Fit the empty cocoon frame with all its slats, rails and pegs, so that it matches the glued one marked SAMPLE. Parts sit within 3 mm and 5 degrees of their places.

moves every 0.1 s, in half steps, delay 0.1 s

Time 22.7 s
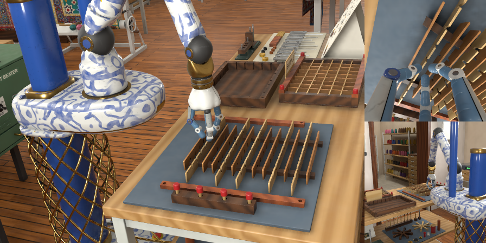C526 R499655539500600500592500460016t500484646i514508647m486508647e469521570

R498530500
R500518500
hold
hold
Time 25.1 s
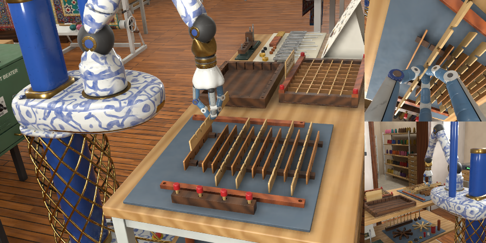C526 R505643552500600499592499460000t500489646i506504646m495504646e464515580

R553498602
R553500604
R553500604e521510552
R553498604e521512552
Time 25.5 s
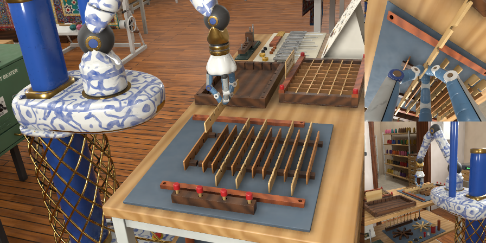C526 R517642573500600499592500460000t500489646i506504646m495504646e467516590

R553498604e520516548
R553500602e520518546
R553500602e520522546
R553498604e520524548
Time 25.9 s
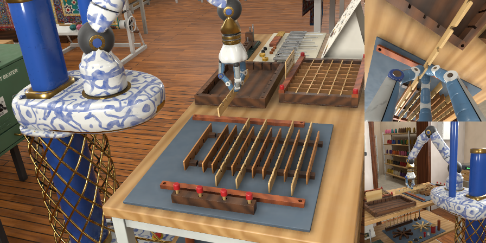C526 R528642595500600499592500460000t500489646i506504646m495504646e471519601

R551498602e522526548
R551498602e522528548
R553500602e524534546
R553500604e524540546
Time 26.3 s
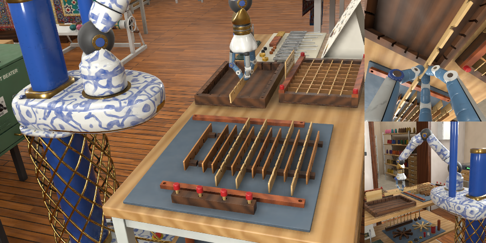C526 R539642616500600499592500460000t500489646i506504646m495504646e476525612

R553500602e524544548
R551502600
R548508594
R543514581
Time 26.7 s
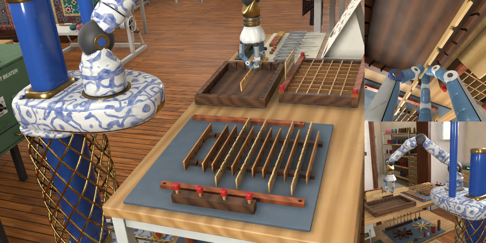C526 R550643638499600499592500460000t500489646i506504646m495504646e482535622

R531526558
R519534536
R510524517
R502508504502500498500
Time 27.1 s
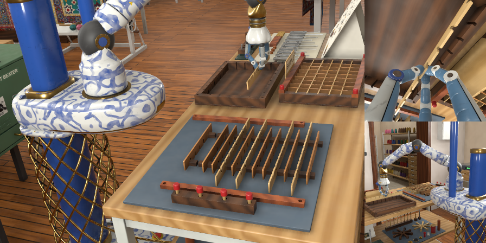C526 R556649649499600499592500460000t500489646i506504646m495504646e487545629

hold
hold
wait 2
R502498498
hold
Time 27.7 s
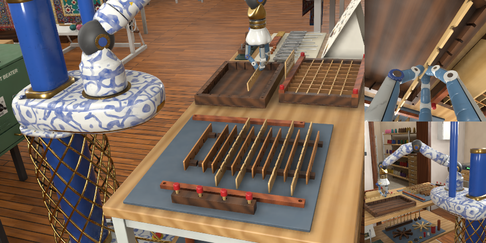C526 R556649649500600500592500460000t500489646i506504646m495504646e487546629

hold
R500500498
hold
hold
R502504498502500502500
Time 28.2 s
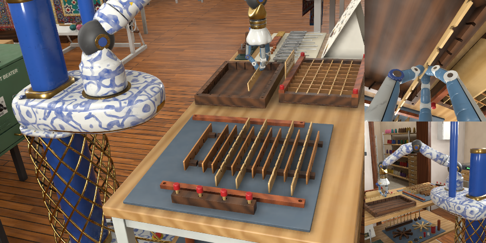C526 R556649649500600500592500460000t500489646i506504646m495504646e487546628

R502510498505500506500
R504514496507502507500
R504514496507502507500
R502514498504500504500
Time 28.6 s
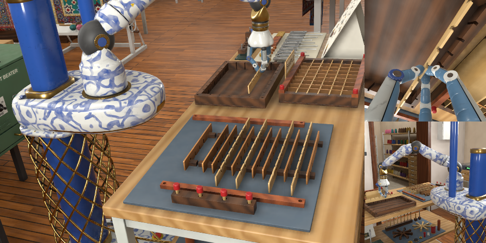C526 R557652648496600504591505460000t500489646i506504646m495504646e490549626

R502510500
R502504498502500500500
R504502498
R504500498
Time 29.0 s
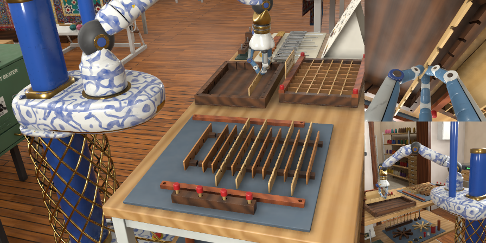C526 R557653648495600505591506460000t500489646i506504646m495504646e491550626

R504500498
R502502496498500500500
R500506496496500502500
R496504498
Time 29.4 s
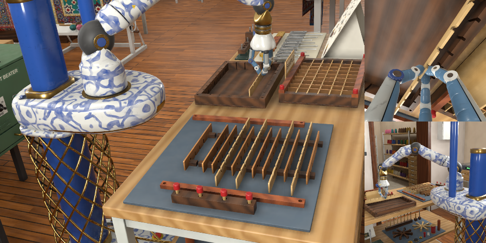C526 R558654647495600504591506460000t500489646i506504646m495504646e492551626

R496502500498500500500
R494500501
hold
R498500500
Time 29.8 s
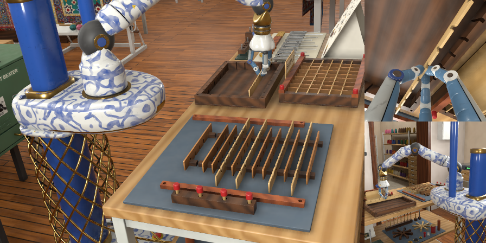C526 R557654648495600503591506460000t500489646i506504646m495504646e491551626

R502502500
R502504500
R502508500
hold
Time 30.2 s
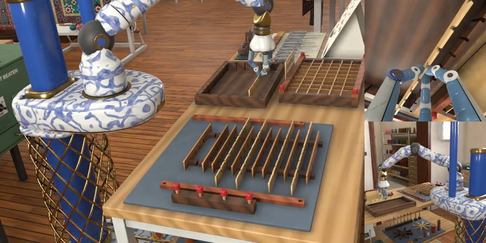C526 R557655648495600503591506460000t500489646i506504646m495504646e492551626

hold
hold
R500510500
R500522500
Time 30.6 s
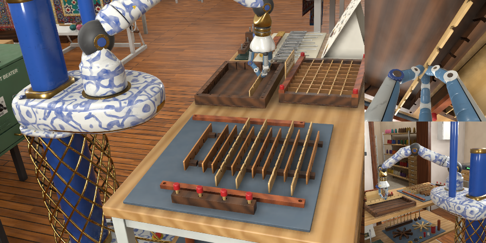C526 R557655648495600503591506460000t500489646i506504646m495504646e492552626

R500528500
R500524500
R500514500
hold
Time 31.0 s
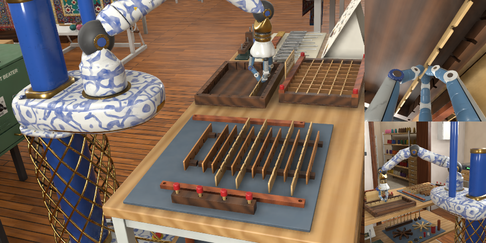C526 R557661648495600503591506460000t500489646i506504646m495504646e493555627

hold
Rt500513493i486491490m514491490
R502500500t500504498i495497497m505497497
R502498500t500499500i501500500m499500500
R502496498t500499500i501501500m499501500
R502494498t500499500i502501500m499501500
R502492500t500499499m498501499
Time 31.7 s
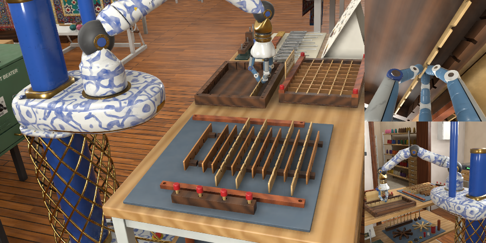C526 R557660648495600503591506460005t500486647i508505646m493505646e493555627

R500484500t500496499i505503500m495503500
R498478500i505503500m495503500
R498484500m495502501
Rt500501500i503501500
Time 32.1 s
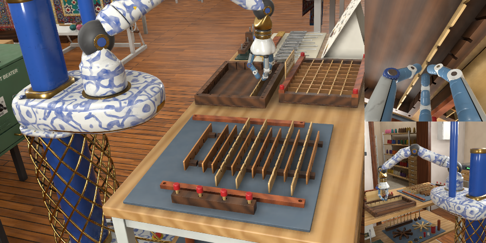C526 R557657648495600503591506460015t500482646i512508646m488508646e492553626

hold
hold
R495474486
R489450469
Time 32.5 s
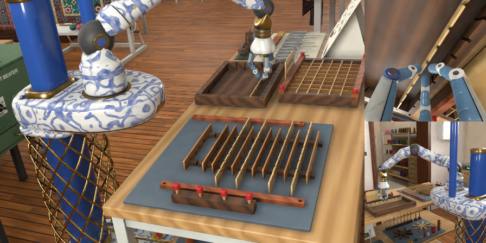C526 R557657648495600503591506460015t500484646i513508646m487508647e492553627

R479448440
R471464416498500500500
R467480398
R465490393498500500500
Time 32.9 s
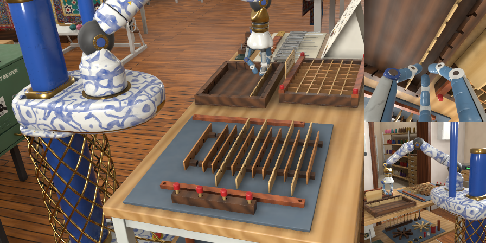C526 R553648634496600503591505460015t500484646i514508646m487508647e488542621

R462498391
R462500391498498498500
R464500391
R464500391
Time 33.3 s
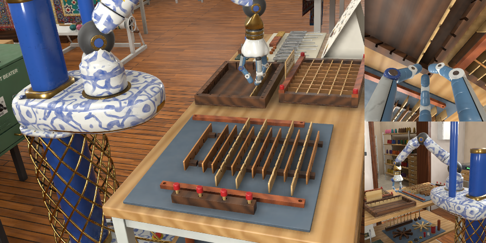C526 R545647611497600502592504460015t500484646i514508646m487508647e484532610

R462500391e486478457
R462500391498500500500
R463500393
R464500391498500498500
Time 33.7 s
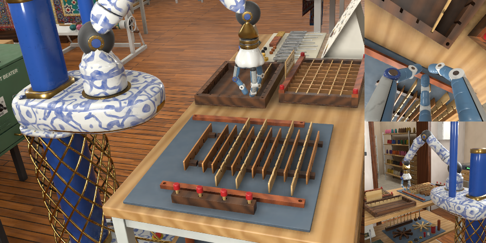C526 R537647588497600501592503460015t500484646i514508646m487508647e481527600

R462500391
R462498391
R462498391
R465500393498500500500
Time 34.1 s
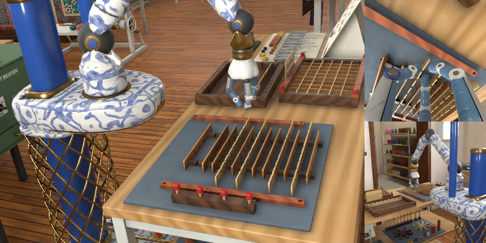C526 R528647562498600501592502460015t500484646i514508646m487508647e478524585

R465502393498500498500
R465504393
R465508401
R470514412
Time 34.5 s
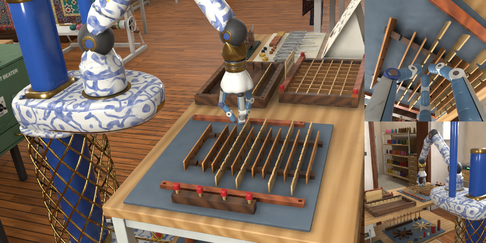C526 R521648540499600501592501461015t500484646i514508646m487508647e476525574

R479524438498500498500
R486532459
R494524482
hold
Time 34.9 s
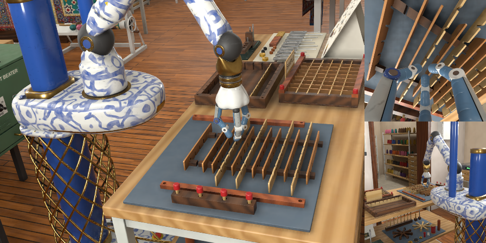C526 R518653531500600500592500460015t500484646i514508646m487508647e477528568

hold
hold
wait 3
R498500502
hold
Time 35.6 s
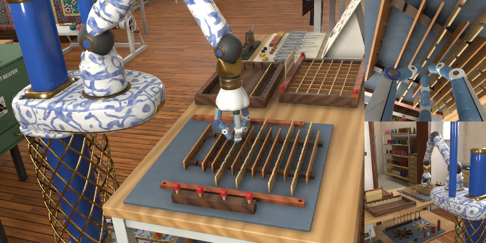C526 R518653531500600500592500460015t500484646i514508646m487508647e477529567

hold
hold
R502514500
R502528500
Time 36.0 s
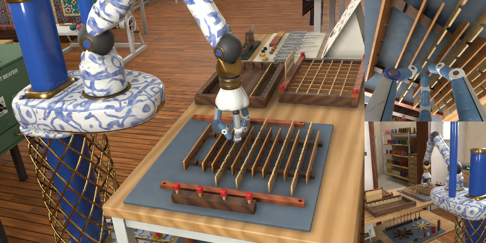C526 R518653531500600500592500460015t500484646i514508646m487508647e477529567

R500534498
R498528498
R500516500500500500500
R500506500
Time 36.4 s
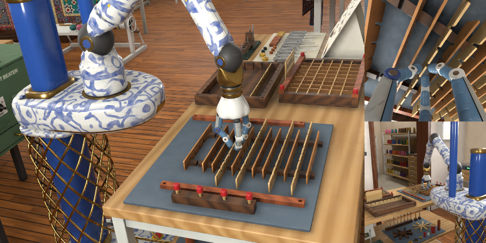C526 R518660531500600500592500460015t500484646i514508646m487508647e480532565

hold
Rt500503500i499499500m502499500
Rt500505500i497498500m504498500
hold
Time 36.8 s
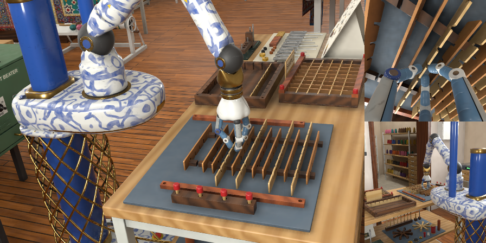C526 R518660531500600500592500460012t500487647i513507646m488507647e480533565

Rt500505500i496498500m504497500
Rt500499500i496498500m505497500
Rt500499500i500500501
Ri501500500m506496499
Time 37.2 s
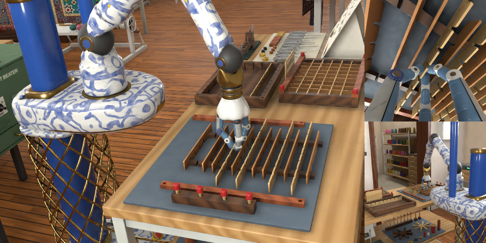C526 R518660531500600500592500460007t500487647i510506647m492505647e480533565

Rt500506498i496497498m505496497
Rt500512494i487493492m511493491
Rt500518491i481489487m517489486
Rt500517491i482489487m518489486
